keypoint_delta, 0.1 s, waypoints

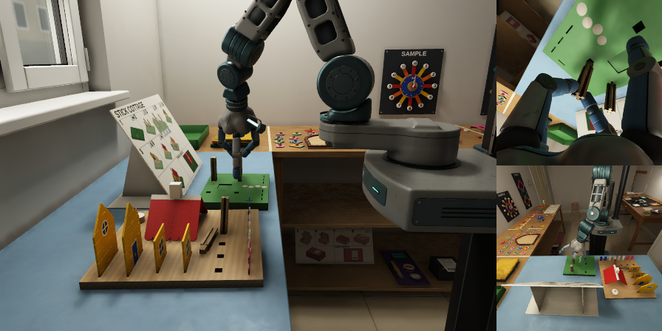R -31 269 1031, 1 91 40, -100 -2 6, 10, tips 0 -14 157, 97 0 156, 0 15 157, -97 0 155. Base. Camera 382, 0 29 96, 100 1 0

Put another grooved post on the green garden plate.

R500504500490500501510500499t500508496i499500500m500488494r501500501 B500500501
